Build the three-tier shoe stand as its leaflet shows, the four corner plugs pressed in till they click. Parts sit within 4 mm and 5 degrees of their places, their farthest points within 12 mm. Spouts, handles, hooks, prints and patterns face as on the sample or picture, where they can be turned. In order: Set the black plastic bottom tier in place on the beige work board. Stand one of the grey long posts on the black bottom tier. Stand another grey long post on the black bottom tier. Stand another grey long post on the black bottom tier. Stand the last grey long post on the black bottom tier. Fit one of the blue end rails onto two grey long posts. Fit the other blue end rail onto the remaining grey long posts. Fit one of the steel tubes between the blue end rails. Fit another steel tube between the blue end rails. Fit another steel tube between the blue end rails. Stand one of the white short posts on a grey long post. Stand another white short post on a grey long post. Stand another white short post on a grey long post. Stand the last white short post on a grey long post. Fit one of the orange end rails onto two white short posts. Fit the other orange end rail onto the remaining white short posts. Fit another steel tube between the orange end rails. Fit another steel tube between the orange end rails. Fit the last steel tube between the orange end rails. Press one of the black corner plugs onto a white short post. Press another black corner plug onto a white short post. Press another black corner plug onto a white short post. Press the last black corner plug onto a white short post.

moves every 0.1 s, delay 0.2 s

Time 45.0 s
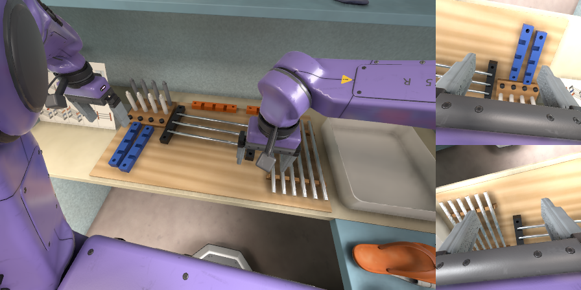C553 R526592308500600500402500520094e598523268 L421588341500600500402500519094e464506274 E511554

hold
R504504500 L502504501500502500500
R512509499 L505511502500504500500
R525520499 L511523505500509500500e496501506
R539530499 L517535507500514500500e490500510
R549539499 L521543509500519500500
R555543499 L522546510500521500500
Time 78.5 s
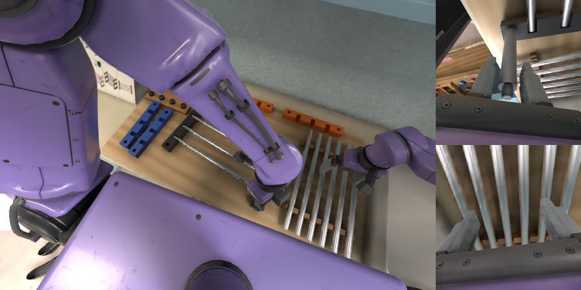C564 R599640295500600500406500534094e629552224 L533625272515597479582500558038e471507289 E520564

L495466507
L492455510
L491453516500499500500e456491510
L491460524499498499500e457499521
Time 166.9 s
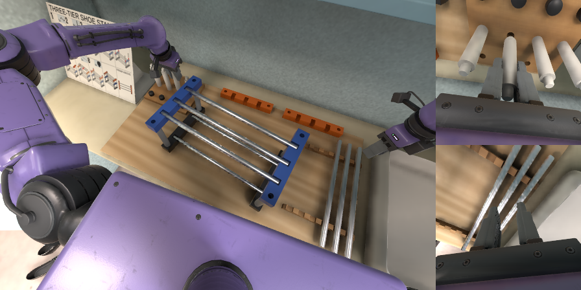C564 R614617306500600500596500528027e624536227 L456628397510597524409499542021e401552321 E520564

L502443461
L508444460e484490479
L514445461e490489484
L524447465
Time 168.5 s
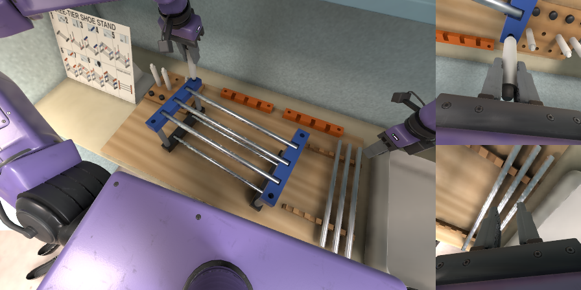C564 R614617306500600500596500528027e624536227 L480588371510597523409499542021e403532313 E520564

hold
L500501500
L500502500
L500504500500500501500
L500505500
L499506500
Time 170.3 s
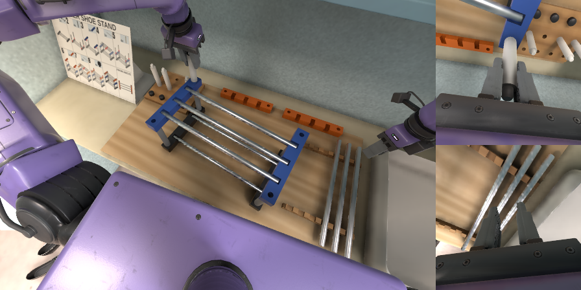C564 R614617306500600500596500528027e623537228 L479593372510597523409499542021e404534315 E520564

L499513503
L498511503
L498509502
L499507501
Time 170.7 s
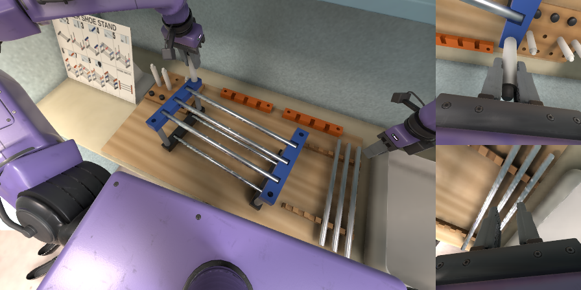C564 R614617306500600500596500528027e623537228 L479593372509597523409499542021e404534315 E520564

L499505501500500500500
L499503500
L499501500e498503501
L500500500
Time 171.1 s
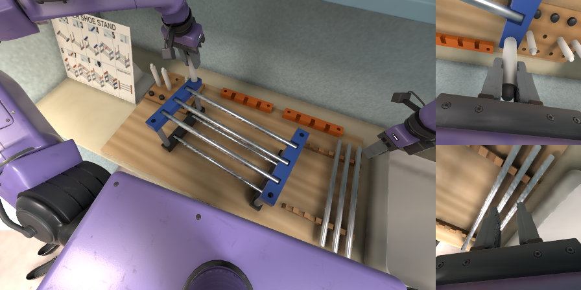C564 R614617306500600500596500528027e623537227 L479593372510597523409499542021e404533314 E520564

L500500500
hold
hold
L500500500501500501517
hold
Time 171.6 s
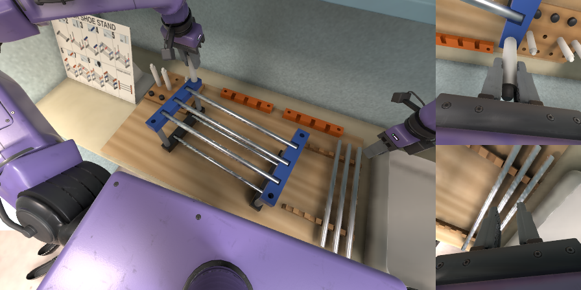C564 R614617306500600500596500528027e624536227 L480593371510597523409499542021e403534314 E520564

L500500500
L500500499500500500500
hold
hold
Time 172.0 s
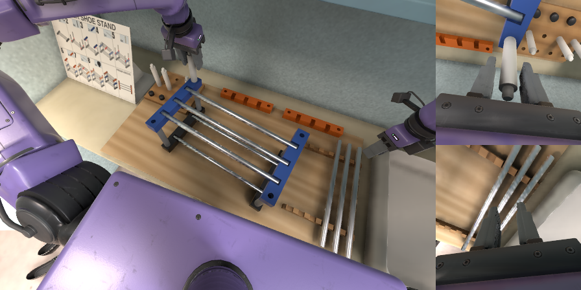C564 R614617306500600500596500528027e623536227 L480593371509597524409498542038e403534314 E520564

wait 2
L499492499
L498483496
L497470493
L496461490
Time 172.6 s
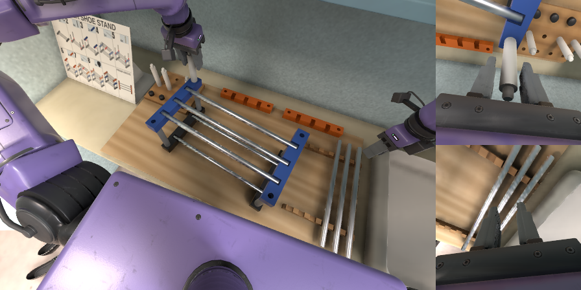C564 R614617306500600500596500528027e624536227 L479593371509597524409498542038e403534314 E520564

L493462490
L490469492499500500500e493496490
L483483496499501500500e487505492
L475495501500501500500e481514493
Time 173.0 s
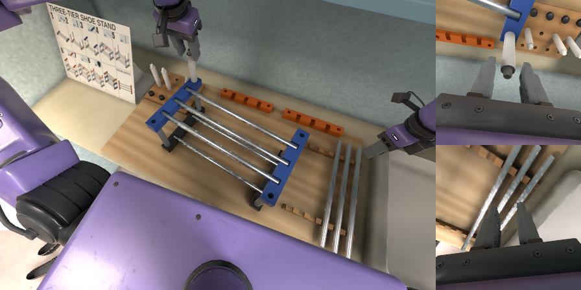C564 R614617306500600500596501528027e623537227 L478580368509597524409498542038e401530309 E520564

L465512506503502498500
L459526511505503497500
L461541515505503497500
L469551520503503498500
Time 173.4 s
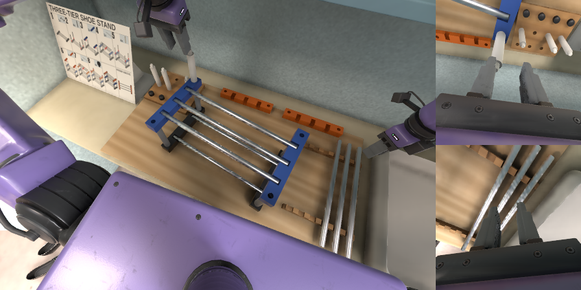C564 R614617306500600500596501528027e623536227 L471578368510596524410499543038e396534307 E520564

L482558524498502501500
L494560528493500504500
L505557530487498507500e536490534
L513552531484497508500e552487544
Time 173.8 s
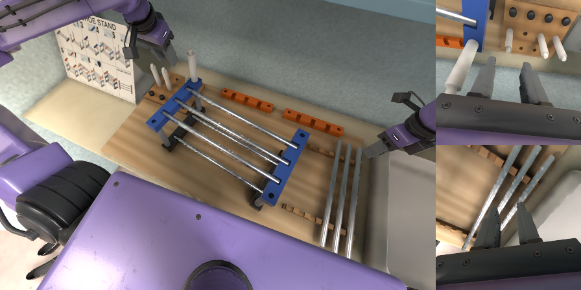C564 R615617306500600500596500528027e624536227 L460593374514595527411500546038e388546306 E520564

L520547532483497508500e562492547
L524542530484497507500e564500544
L521535523488498505500
L516527515493499503500
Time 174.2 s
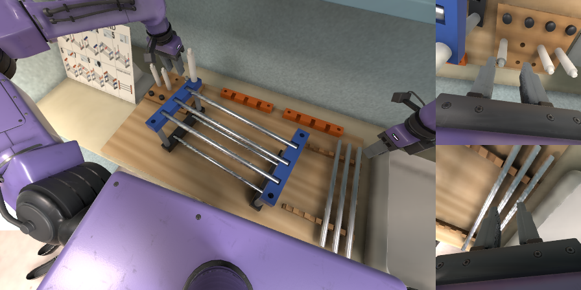C564 R614617306500600500596500528027e624536227 L463613385504600509410500543038e407543322 E520564

L509516507
hold
hold
L501501500500500500500
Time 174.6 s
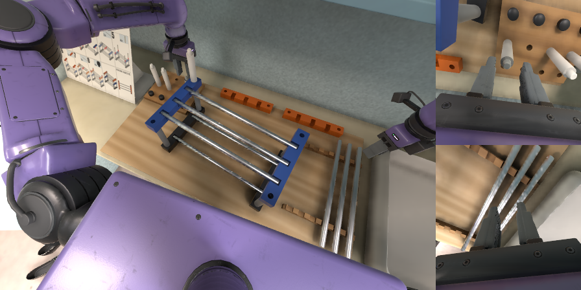C564 R614617306500600500596500528027e623536226 L467622390500600500409500542038e416545327 E520564

hold
hold
hold
L500508500
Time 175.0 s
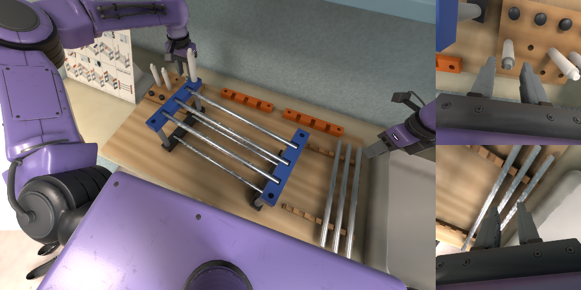C564 R614617306500600500596500528027e623536227 L468622390500600500409500542038e417545328 E520564

L500517500500499500500
L500528501
L500532501
L500530500
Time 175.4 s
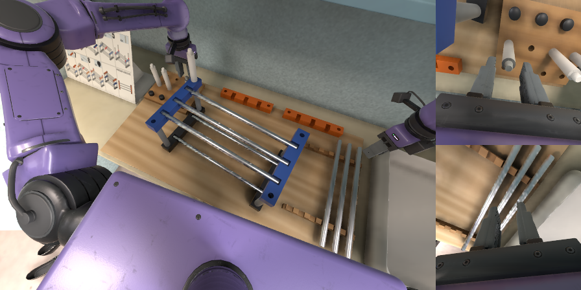C564 R614617306500600500596500528027e624536227 L468624390500600500409500542038e417546328 E520564

L499524500
L499514499e500508503
Le498505501
L500502500
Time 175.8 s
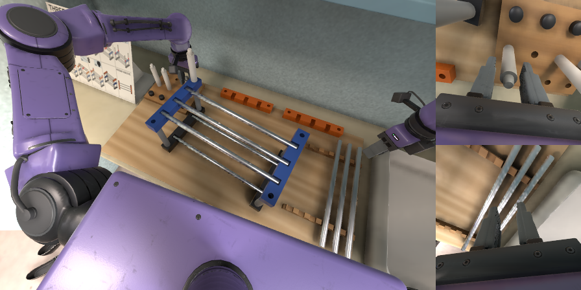C564 R614617306500600500596500528027e624536227 L468635391500600500409500542038e419550330 E520564

L500500500500500500462
hold
hold
hold
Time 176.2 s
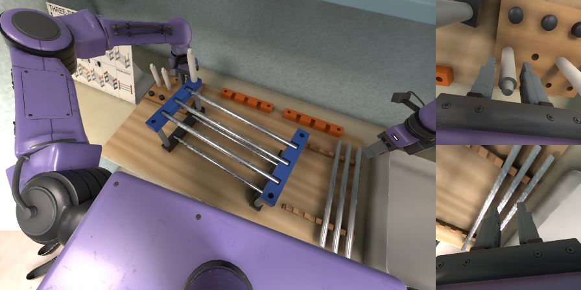C564 R614617306500600500596500528027e624536227 L468636391500600500409500541035e418551330 E520564

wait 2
L501493500
L500486500
L498479499
L492475498
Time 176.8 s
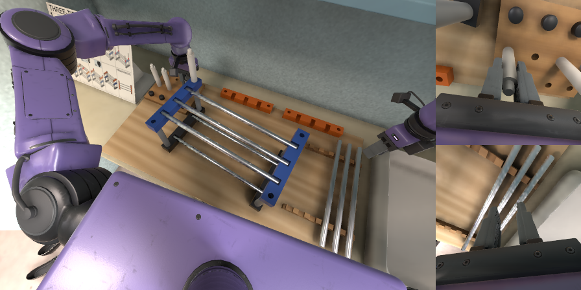C564 R614617306500600500596500528027e624536227 L468636391500600500409500541021e418551330 E520564

L481471494
L468467490e470490482
L457464483e458492474
L451461476500501500500e451495467
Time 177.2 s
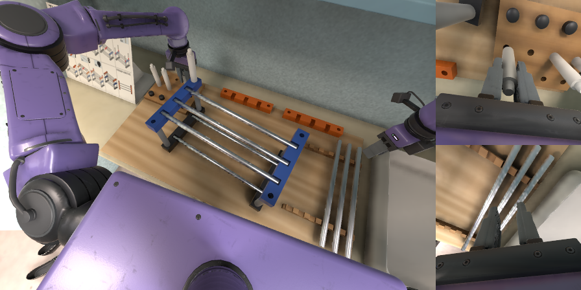C564 R614617306500600500596501528027e623536227 L466628390500600500409500542021e415547328 E520564

L453458467e450498463
L459456460499501501500e452502460
L472454453
L485454448
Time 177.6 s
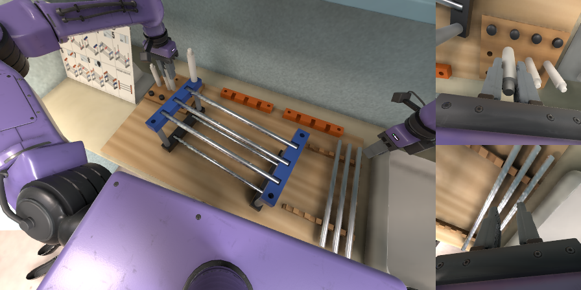C564 R614617306500600500596501528027e624536227 L449613382501600501409500542021e396545314 E520564

L501455445
L514457444499501500500e483506480
L527460445499502500500e492504491
L536463448499503500500e500497499
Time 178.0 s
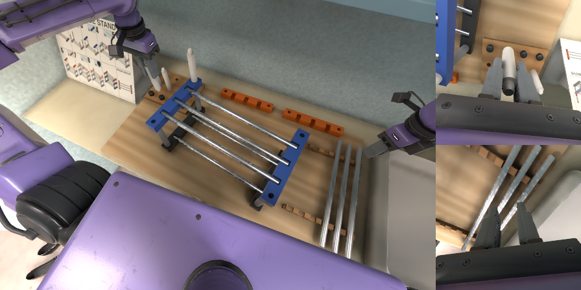C564 R614617306500600500596501528027e624536227 L445600367500600501409500542021e388546305 E520564

L544467451499504500500e510485505
L549470454499506500500e517474507
L554473456499509500500e525466509
L558476459499511500500e531461510
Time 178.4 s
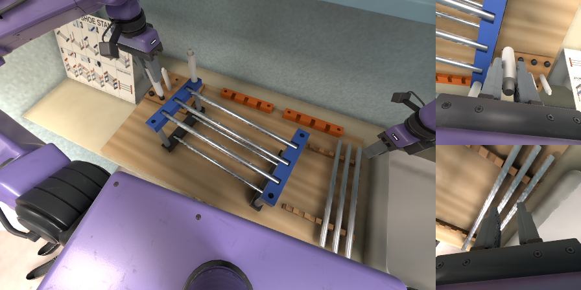C564 R614617306500600500596500528027e624536227 L455587350500600501411500545021e386546303 E520564

L561479461499514500500e538459511
L563482464499517500500e543461512
L566484466499519499500e548465513
L568486469499521499500e553469514
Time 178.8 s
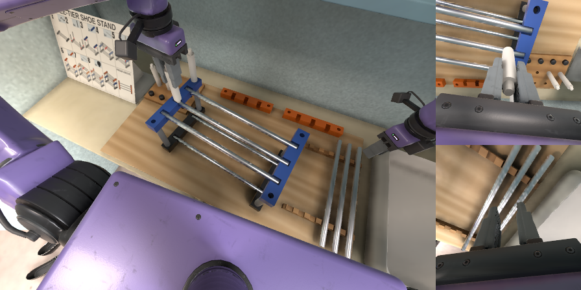C564 R614617306500600500596500528027e624536227 L475578335499600500418499557021e399530307 E520564

L569489471499523499500e556474515
L569491473500525499500
L569494476500525499500
L570496478500525498500
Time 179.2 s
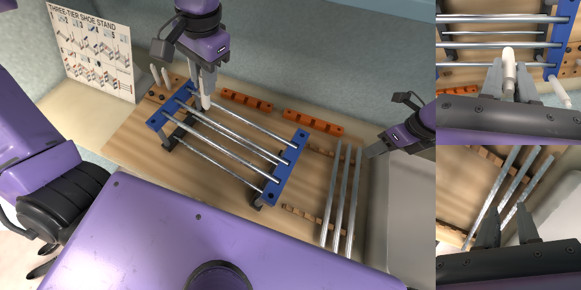C564 R614617306500600500596500528027e623536227 L494574326499600500431500572021e412522311 E520564

L570499480499526499500
L571502482499526499500
L572506485499525499500e570507508
L574510488500523498500e571514507
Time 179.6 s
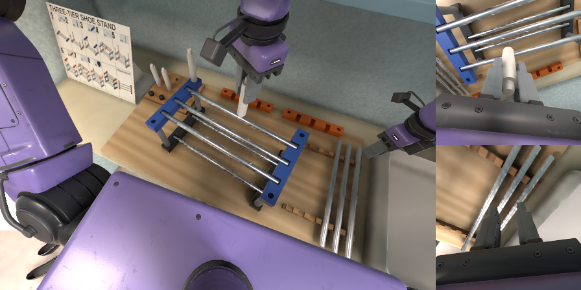C564 R614617306500600500596500528027e623536227 L517572319499600500454500589021e433517314 E520564

L573516491500521498500e571520504
L571521495500518499500e569523500
L561527498500512499500e560525498
L550532501500507499500
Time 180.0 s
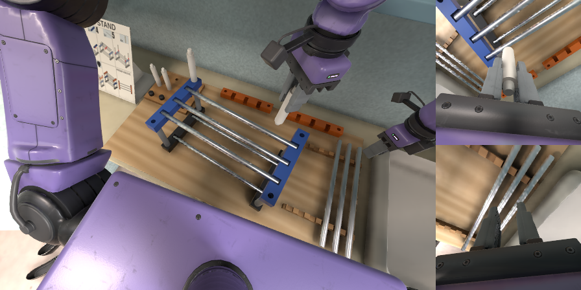C564 R614617306500600500596500528027e623536227 L543575315499600499482500598021e462522316 E520564

L533531502
L518526502
L508517501500501499500
hold
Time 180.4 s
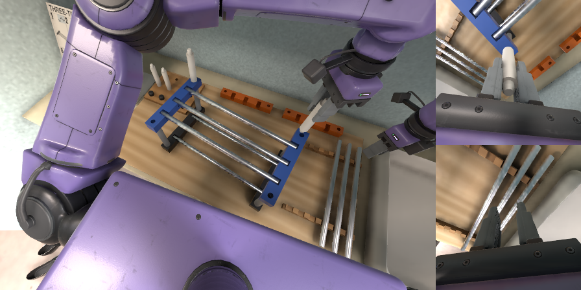C564 R614617306500600500596500528027e623536227 L558585315499600499490500600021e475529315 E520564

L501503500
hold
hold
hold
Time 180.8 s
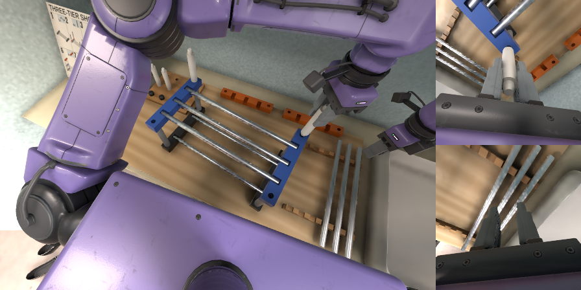C564 R614617306500600500596500528027e623536227 L560588315500600499491501600021e476530316 E520564

L500502500
L500504500501500499500
L500505500
L500506500
L500506500500500500500
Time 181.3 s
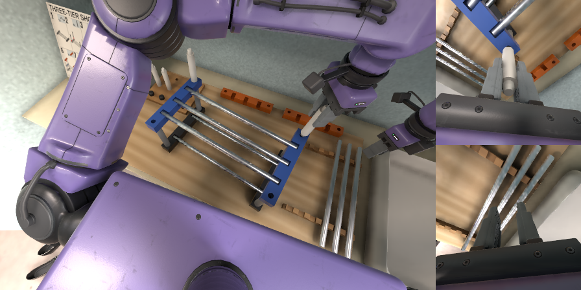C564 R614617306500600500596500528027e623536227 L560589315501600500491500600021e476530316 E520564

L500507501
L501507501
L501509501
L501510501
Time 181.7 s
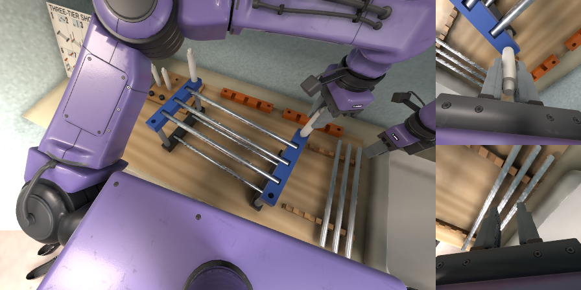C564 R614617306500600500596500528027e624536227 L560590315501600500491500600021e476530316 E520564

L500511501
L500512501
L501513501
L501513501499500501500
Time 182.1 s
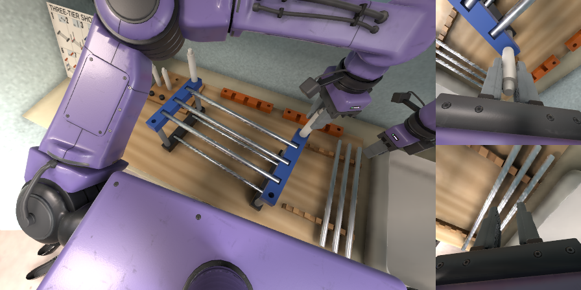C564 R614617306500600500596500528027e624537227 L560592316501600500491500600021e476531317 E520564

L501513501e503508504
L501514502e503509505
hold
R501501502500500500500 L501512502
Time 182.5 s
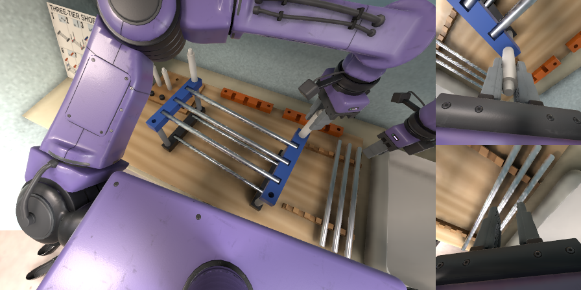C564 R615617306500600500596500528027e624537227 L560593316500600500491500600021e477531317 E520564

L501509501
L500507500
L500504500500500500500
L500502500
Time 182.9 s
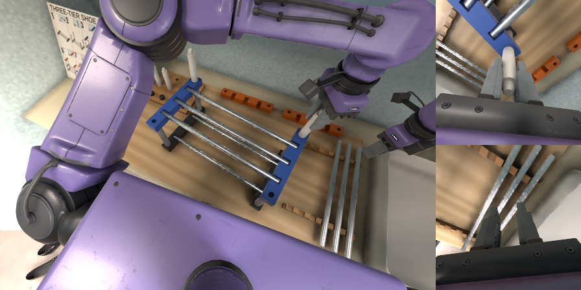C564 R614617306500600500596500528027e624537227 L561593316500600500491500600021e477532317 E520564

L500501500
hold
hold
L500501500500500500517
hold
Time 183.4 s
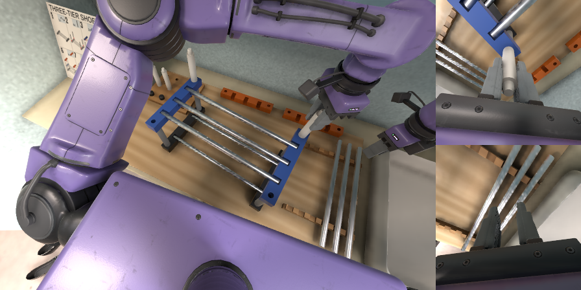C564 R614617306500600500596500528027e624536227 L560592315500600500491500600021e476531317 E520564

hold
hold
hold
hold
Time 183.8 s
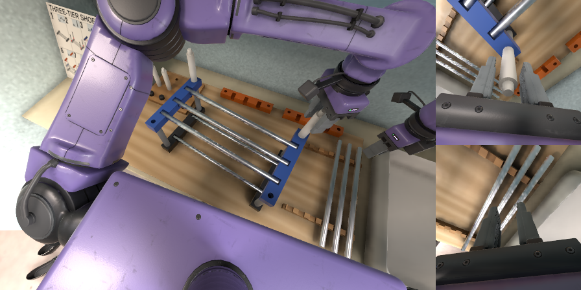C564 R614617306500600500596500528027e623536227 L560593315500600500491500600038e476531317 E520564

L499491500
L499482500
L500469500
L499461500e499488491
L497463500e497489493
L493470502
